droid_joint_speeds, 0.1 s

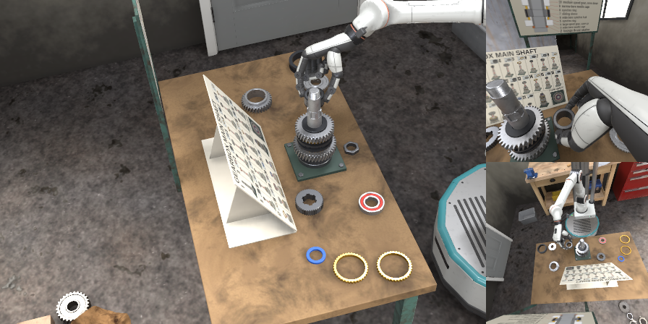R joints 25 14 84 22 49 -12, 751 -154 157, 30 49 -82, 85 -52 0, 34, tips 21 28 176, 20 101 178, 9 64 89, -15 61 80, -31 60 72. Torso joints 237. Camera 1065 1255 1510, -4 -66 -75, -98 15 -9

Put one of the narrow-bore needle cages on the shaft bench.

[0.15, 0.26, 0.22, 0.66, -0.07, -0.98, 0.87, 0.000, 0.000, 0.000, 0.000, 0.000, 0.000, 0.000, 0.000, 0.000, 0.000, 0.000, 0.000, 0.000, 0.000, 0.000, 0.000]
